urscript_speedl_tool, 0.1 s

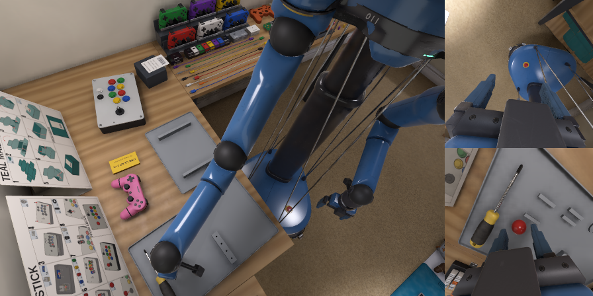R -86 902 49, 0 100 0, 14 0 99, 49. L 549 1012 262, 0 100 0, -89 0 46, 94. Base. Camera 1734, 7 88 47, 100 -8 0

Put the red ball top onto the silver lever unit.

speedl(in_tool([0.005, -0.003, 0.070, 0.00, 0.00, 0.00]), a=5) # right
rq_move(123) # right
speedl(in_tool([0.000, 0.000, 0.000, 0.00, 0.00, 0.00]), a=5) # left
rq_move(0) # left
set_base([0.000, 0.000, 0.00])
